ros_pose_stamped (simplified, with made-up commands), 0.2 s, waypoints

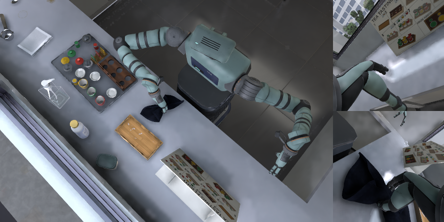R 382 -66 17, 0 0 -100, 24 97 1, 30, tips 12 17 105, 17 60 105, 4 60 105. L 253 563 145, 0 -1 -100, -94 -34 0, 81, tips 13 10 103, 18 -89 104, 3 -89 105. Base. Camera 781 306 1479, -26 -22 -94, -68 73 2
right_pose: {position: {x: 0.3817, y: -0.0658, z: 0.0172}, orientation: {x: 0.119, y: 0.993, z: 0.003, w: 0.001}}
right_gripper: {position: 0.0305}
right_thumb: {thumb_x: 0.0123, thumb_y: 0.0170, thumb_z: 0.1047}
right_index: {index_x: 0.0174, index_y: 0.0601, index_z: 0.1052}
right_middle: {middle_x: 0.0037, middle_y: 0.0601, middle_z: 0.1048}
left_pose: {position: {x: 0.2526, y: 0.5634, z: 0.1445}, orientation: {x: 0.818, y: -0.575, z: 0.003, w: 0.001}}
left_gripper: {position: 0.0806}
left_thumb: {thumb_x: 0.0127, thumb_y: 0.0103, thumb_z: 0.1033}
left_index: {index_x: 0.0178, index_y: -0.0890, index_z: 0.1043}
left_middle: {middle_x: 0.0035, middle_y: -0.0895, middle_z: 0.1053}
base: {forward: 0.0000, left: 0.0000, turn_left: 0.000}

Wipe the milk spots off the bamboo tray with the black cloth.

right_pose: {position: {x: 0.3815, y: -0.0664, z: 0.0158}, orientation: {x: 0.120, y: 0.993, z: -0.001, w: -0.002}}
right_gripper: {position: 0.0121}
right_thumb: {thumb_x: 0.0123, thumb_y: 0.0224, thumb_z: 0.1047}
right_index: {index_x: 0.0174, index_y: 0.0546, index_z: 0.1053}
right_middle: {middle_x: 0.0037, middle_y: 0.0557, middle_z: 0.1058}
left_pose: {position: {x: 0.2529, y: 0.5632, z: 0.1446}, orientation: {x: 0.817, y: -0.576, z: 0.001, w: -0.001}}
base: {forward: 0.0001, left: 0.0008, turn_left: 0.000}
